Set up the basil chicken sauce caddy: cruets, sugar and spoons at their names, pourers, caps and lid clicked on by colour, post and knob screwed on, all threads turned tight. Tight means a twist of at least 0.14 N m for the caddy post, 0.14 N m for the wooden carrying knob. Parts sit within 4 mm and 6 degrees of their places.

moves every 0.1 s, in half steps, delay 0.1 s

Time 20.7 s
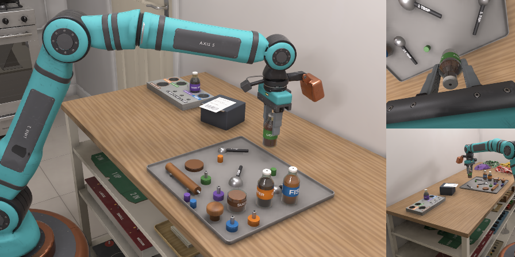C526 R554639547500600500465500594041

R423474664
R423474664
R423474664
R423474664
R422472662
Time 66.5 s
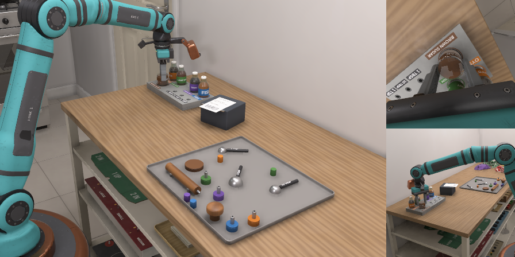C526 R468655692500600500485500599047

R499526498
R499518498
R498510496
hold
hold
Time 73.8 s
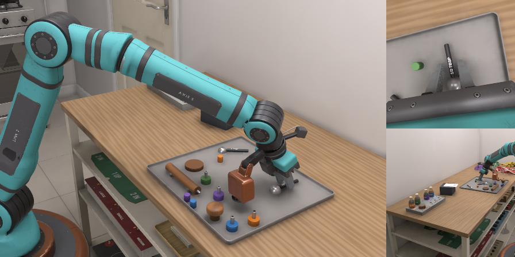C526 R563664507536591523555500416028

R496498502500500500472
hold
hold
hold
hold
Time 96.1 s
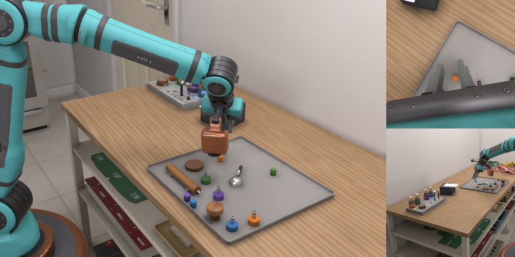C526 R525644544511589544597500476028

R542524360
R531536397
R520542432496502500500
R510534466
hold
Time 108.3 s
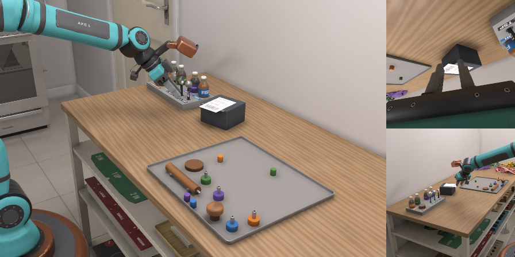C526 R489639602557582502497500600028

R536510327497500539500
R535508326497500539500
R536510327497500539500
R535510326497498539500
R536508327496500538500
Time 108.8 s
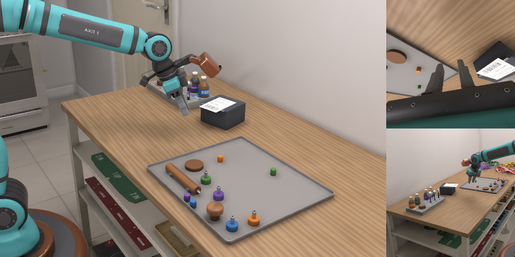C526 R496641569534594502497500600028

R537508325497500535500
R537508325497500535500
R539508324498500532500
R538510326497500530500
R536518336496500527500
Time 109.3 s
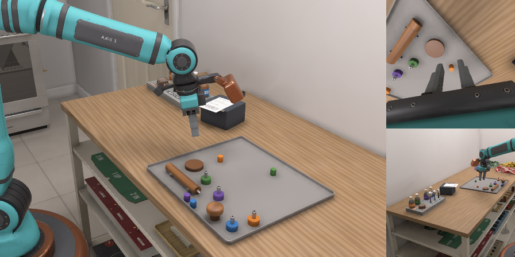C526 R503643537513599502496499600028

R534528353496500522500
R525538389
R514544426496500511500
R505536462
R501522484
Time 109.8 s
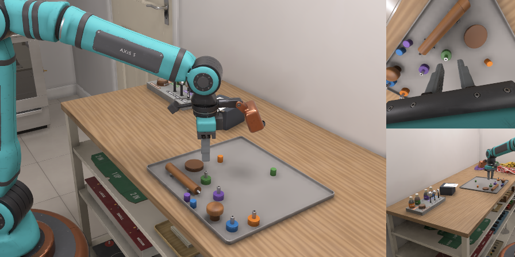C526 R508649513501600501497499600028

hold
hold
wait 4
R497498504
hold
hold
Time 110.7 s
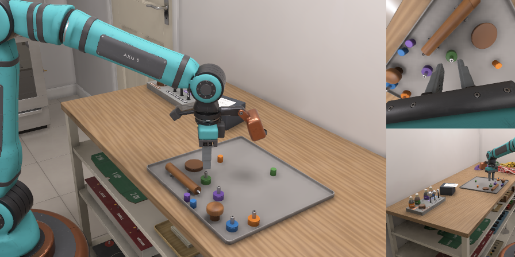C526 R509651512500600500496500600028

R497496504
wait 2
R499512503
R501526502
R501542502
R501546502
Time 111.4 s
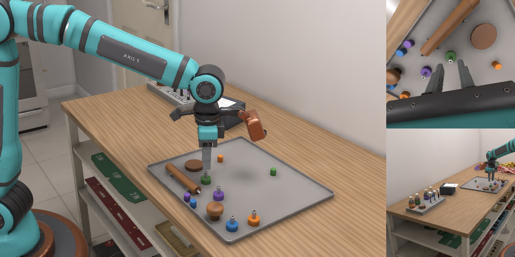C526 R509654512500600500496500600028

R498544501
R496538502
R498526501
hold
R498504501
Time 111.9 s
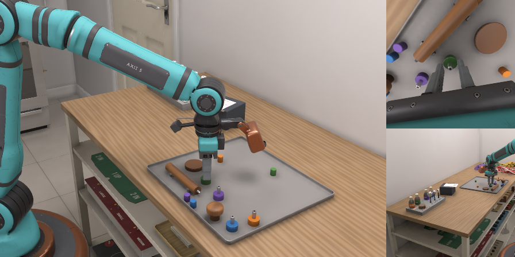C526 R509661513500600500496500600028

hold
R498498501499500498472
hold
hold
hold
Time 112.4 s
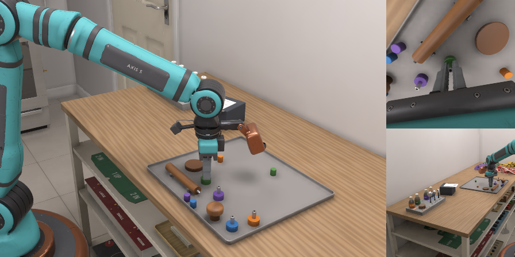C526 R509662513500600500496500600009

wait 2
R497478504
R496458511
R493440539
R488434573
R484440615
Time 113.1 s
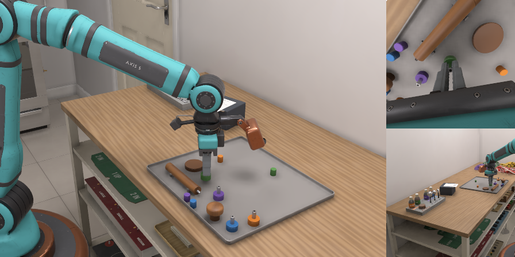C526 R509657515500600500496500600009

R481448644
R477458664
R475464674503500501500
R475466678503502501500
R473468679
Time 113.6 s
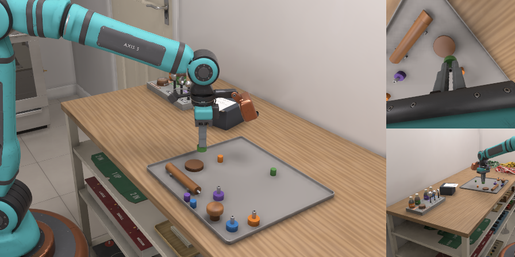C526 R505648542500600499496501600009

R476468680
R476470680
R476468680
R476470680502502499500
R476468680
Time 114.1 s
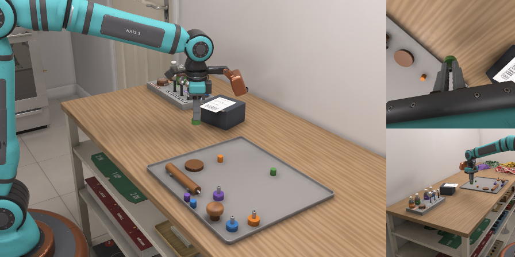C526 R502642576500600499497501600009

R475468678
R475468678503502501500
R475470678
R476470680
R476470680501502502500
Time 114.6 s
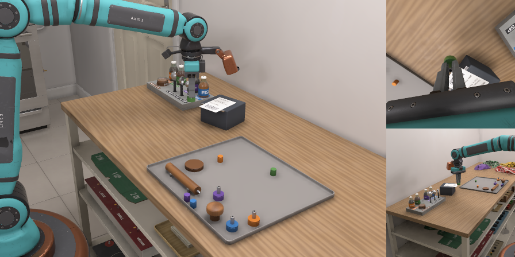C526 R498637609500600500498500600009

R476468680
R476468680
R475470678502502499500
R475470678
R477470677
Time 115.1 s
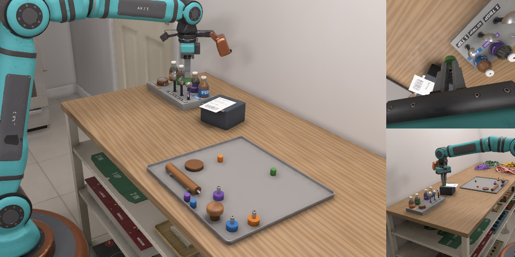C526 R493631643500600499499501600009

R477468677
R477470677
R476472675
R477484664501502502500
R479496645
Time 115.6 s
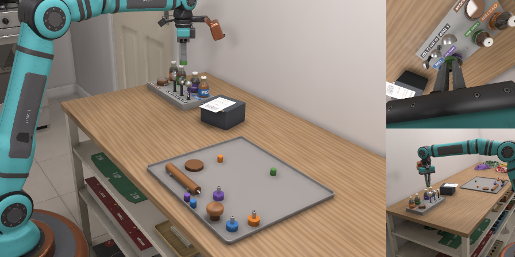C526 R490626677501600499500501600009

R484516606
R489530568
R494528532
R497518513502500499500
hold
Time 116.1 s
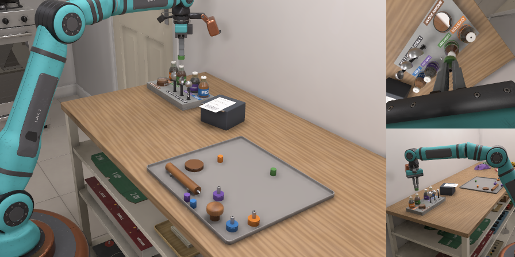C526 R488630694500600499501501600009

hold
hold
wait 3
R500496496
R499496494
hold
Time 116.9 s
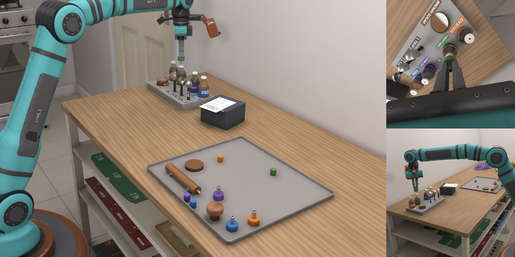C526 R487631695500600500500500600009

hold
hold
R501510497
R501522497
R501530497
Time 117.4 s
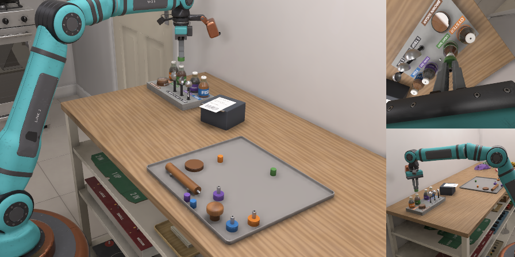C526 R488632694500600500500500600009

R500528496
R498524496
R498520496
R499514498
hold
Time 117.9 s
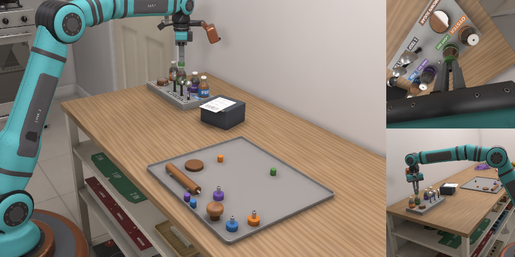C526 R488637694500600500500500600009

hold
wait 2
R498504496
R498514496
R498524496
R499528498
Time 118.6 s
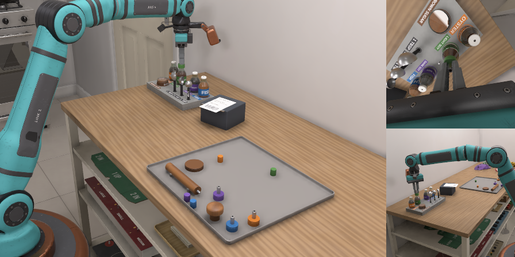C526 R488639694500600500500500600009

R499534498
R499538498
R501538497
R501534497
R501520497
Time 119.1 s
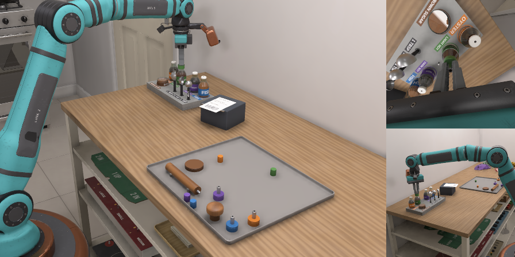C526 R488639694501600501500499600009

R501506497
R501496497
R501490497
R498486496
R498486496
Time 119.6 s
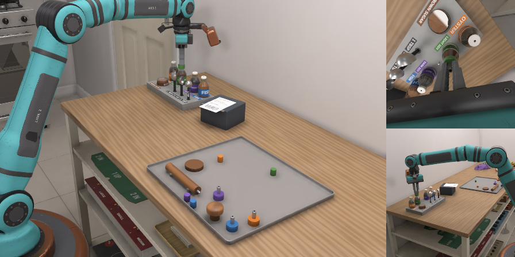C526 R488639694500600500500500600009

hold
hold
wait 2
R498498496
R498502496
hold
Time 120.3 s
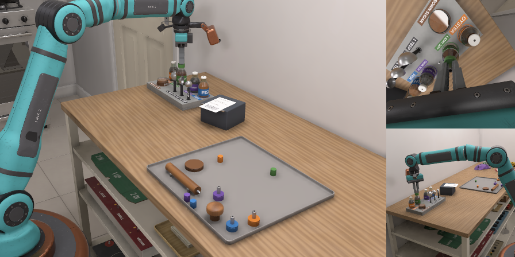C526 R488638694500600500500500600009

R499502498500500500513
hold
R499498498
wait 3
R498476496
R500458491
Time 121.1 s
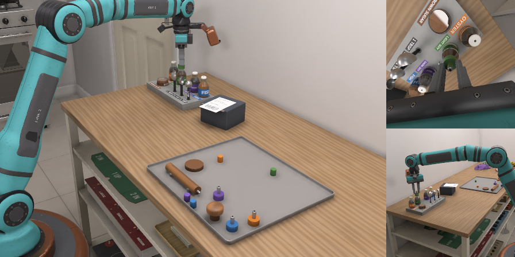C526 R488639694500600500500500600022

R503444465
R508444431
R516460389
R520476353
R523496332500502500500
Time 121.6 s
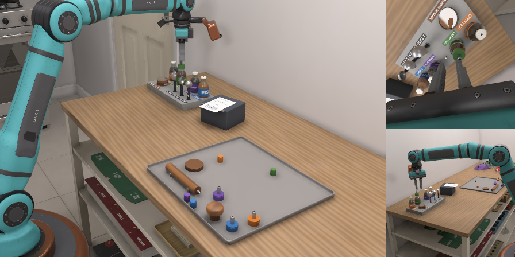C526 R489630684500600500500500600022

R524504320
R525510317
R526510315500502500506
R526510315
R526510315
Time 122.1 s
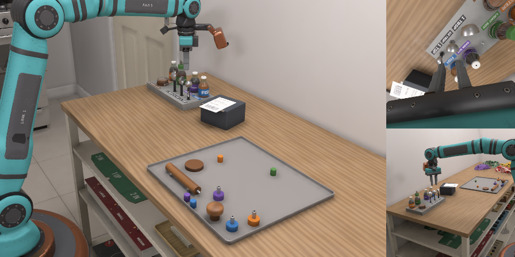C526 R494632651500600500502500600028

R526512315
R526512315499502498500
R526512315
R526512315
R523512314497502499500
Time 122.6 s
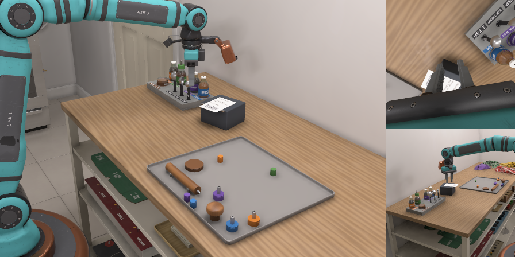C526 R499634616500600501503499600028

R524512316
R526512315498502501500
R526512315
R526512315500502500500
R526512315497502499500
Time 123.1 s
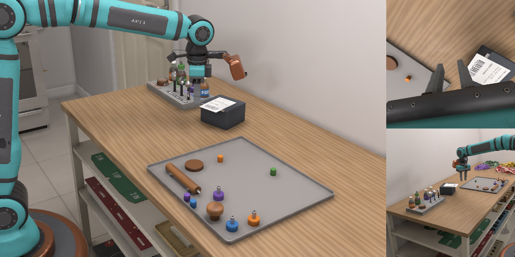C526 R504637582500600501504499600028

R526512315497502499500
R526512315497502499500
R526512315
R526510317
R526510317497502499500
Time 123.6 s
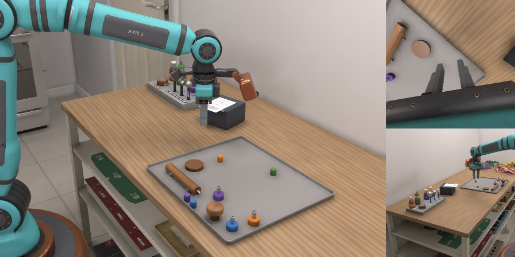C526 R508640547500600501505499600028

R526512317
R526512317
R526516317
R526522324
R523530341499502498500
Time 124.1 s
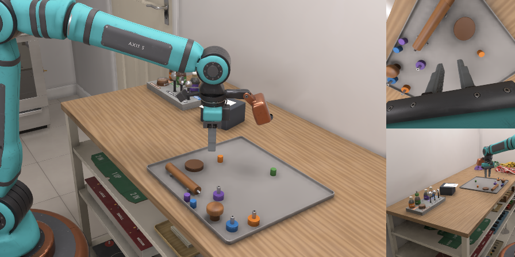C526 R513643513500600501506500600028

R518542379
R511546419
R505538457498500501500
hold
hold
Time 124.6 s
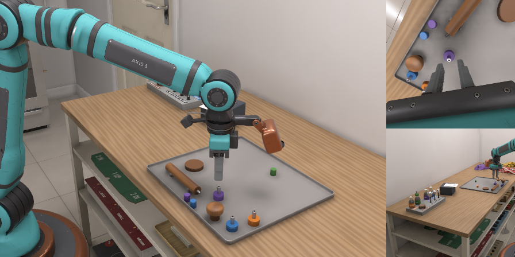C526 R516651494500600501507499600028

hold
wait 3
R499496503
R498496505
hold
hold
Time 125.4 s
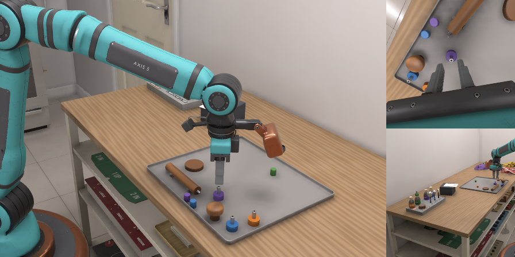C526 R516651493500600500507500600028

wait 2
R498512501
R499526503
R501542502
R501548502
R498546501
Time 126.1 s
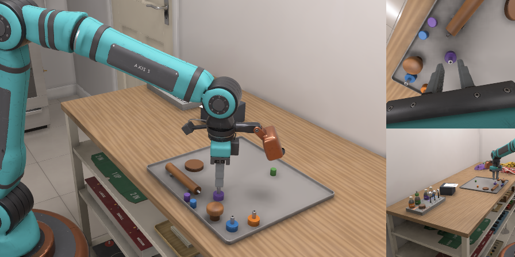C526 R517655494500600500507500600028

R498538501
R496524502
hold
hold
hold
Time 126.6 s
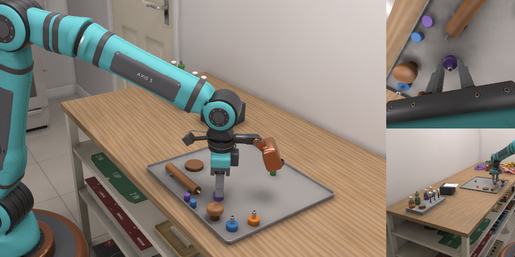C526 R517662494500600500507500600028

R498498501500500500472
hold
hold
hold
hold
hold
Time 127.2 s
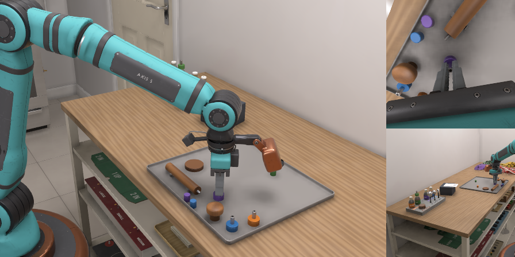C526 R517662494500600500507500600009

R497478504
R498458510
R494442537
R493436571
R489440611
R487448643
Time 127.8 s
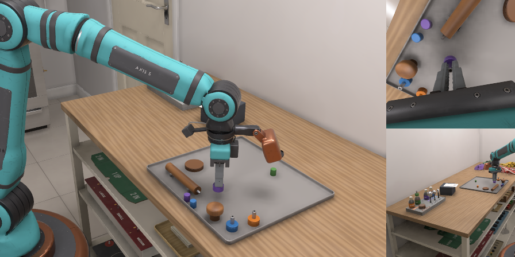C526 R516654499500600500507500600009

R482456661
R481464671
R482466674
R482468677502498499500
R482468677
